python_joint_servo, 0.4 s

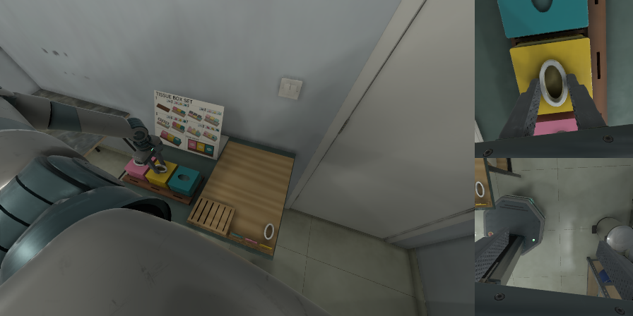R joints 105 69 -70 139 -60 107 -104, 352 -328 551, 0 0 -100, 0 -100 0, 128. L joints 14 88 -60 103 74 -46 -57, 331 611 98, 0 0 -100, -98 -20 0, 39. Torso joints 922. Base. Camera 116 39 838, 50 30 -81, 52 -86 0
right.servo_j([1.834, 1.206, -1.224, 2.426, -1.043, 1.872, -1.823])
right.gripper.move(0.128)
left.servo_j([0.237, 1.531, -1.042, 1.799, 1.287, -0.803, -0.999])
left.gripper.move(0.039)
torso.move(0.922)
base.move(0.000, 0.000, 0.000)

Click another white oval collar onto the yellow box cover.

left.servo_j([0.233, 1.513, -1.046, 1.782, 1.275, -0.798, -0.998])
left.gripper.move(0.028)
